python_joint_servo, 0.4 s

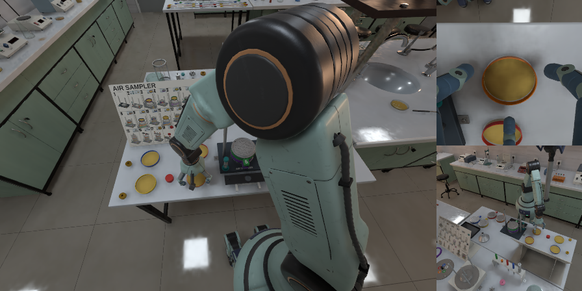R joints -34 24 121 -9 28 -12, 325 234 53, 1 1 -100, 60 80 1, 97, tips 0 -57 147, 49 28 147, -49 28 147. Torso joints 271. Base. Head -12 56. Camera 42 195 679, 55 -12 -83, -21 -98 0
arm.servo_j([-0.592, 0.413, 2.116, -0.160, 0.493, -0.201])
arm.gripper.move(0.097)
arm.move_thumb(0.000, -0.057, 0.147)
arm.move_index(0.049, 0.028, 0.147)
arm.move_middle(-0.049, 0.028, 0.147)
torso.move(0.271)
base.move(0.000, 0.000, 0.000)
head.move(-0.210, 0.977)

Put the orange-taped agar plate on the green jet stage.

arm.servo_j([-0.575, 0.494, 2.096, -0.176, 0.429, -0.199])
arm.gripper.move(0.088)
arm.move_thumb(0.000, -0.052, 0.147)
arm.move_index(0.045, 0.026, 0.147)
arm.move_middle(-0.045, 0.026, 0.147)
